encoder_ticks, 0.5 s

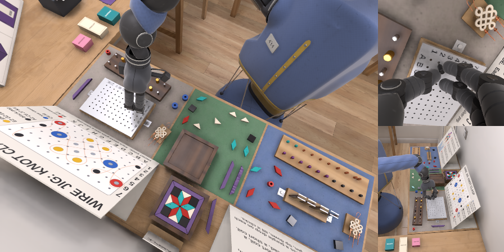R joints 139 25 -121 113 -61 24 124, 732 -57 62, 24 7 -97, 59 79 20, 0, tips 0 -12 176, 15 12 179, -15 8 177. Torso joints 325. Base. Camera 757 256 634, -22 -26 -94, -86 50 6
3628,2335,671,3329,1360,2316,3455,0,0,-12,176,15,12,179,-15,8,177,325,0,0,2048

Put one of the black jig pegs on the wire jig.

3625,2336,672,3332,1362,2309,3457,0,0,-8,175,15,7,177,-15,7,177,325,0,0,2049
